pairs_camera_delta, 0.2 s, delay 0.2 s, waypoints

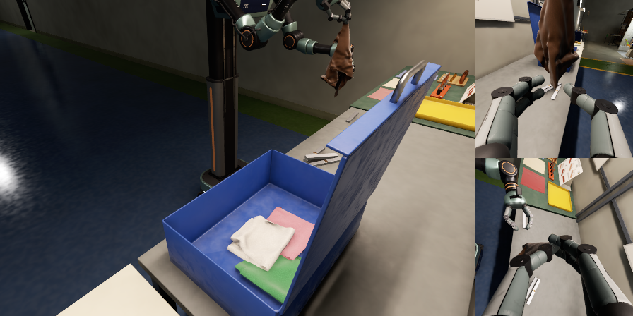R 405 -527 1056, 73 40 56, 64 -11 -76, 0, tips 0 0 145, 12 0 146, -12 7 146. L 478 -396 1285, -37 65 -67, -93 -20 32, 29, tips 0 24 145, 12 -23 147, -12 -23 146. Base. Camera 1458, 0 -84 -54

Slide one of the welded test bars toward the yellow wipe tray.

R: position x=-5 y=-34 z=-21 rotation rx=-0.8 ry=+1.2 rz=-5.0 grip=+1 thumb thumb_x=+0 thumb_y=+23 thumb_z=-16 index index_x=+0 index_y=-19 index_z=-11 middle middle_x=+0 middle_y=-19 middle_z=-10 | L: position x=-4 y=+14 z=-15 rotation rx=-5.8 ry=-2.7 rz=+1.3 grip=+1 thumb thumb_x=+0 thumb_y=+0 thumb_z=+0 index index_x=+0 index_y=-1 index_z=+0 middle middle_x=+0 middle_y=+0 middle_z=+0 | base forward=+1 left=+0 turn_left=+0.0
